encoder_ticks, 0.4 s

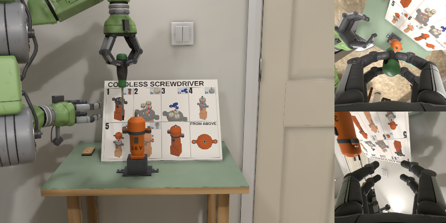R joints -57 -22 0 112 76 67 160, 447 -21 204, 100 0 -6, 0 100 0, 47, tips 18 -32 147, 18 32 147, -18 32 147, -18 -32 147. L joints -37 23 74 19 113 156 -53, 499 -113 336, 0 0 -100, 92 -39 0, 10, tips 19 15 131, 18 -10 132, -18 -12 130, -18 10 132. Torso joints 759. Base. Camera -253 -808 418, 80 56 -21, 57 -82 -1
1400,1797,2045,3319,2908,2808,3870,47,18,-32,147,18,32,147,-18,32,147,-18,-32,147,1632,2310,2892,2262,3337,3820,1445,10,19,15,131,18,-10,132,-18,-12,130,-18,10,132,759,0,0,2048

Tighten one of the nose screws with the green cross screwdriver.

1400,1798,2042,3324,2910,2808,3865,47,18,-32,147,18,31,146,-18,32,147,-18,-31,147,1633,2317,2897,2253,3330,3829,1951,0,19,2,122,18,10,117,-18,5,119,-18,-10,119,757,0,0,2048
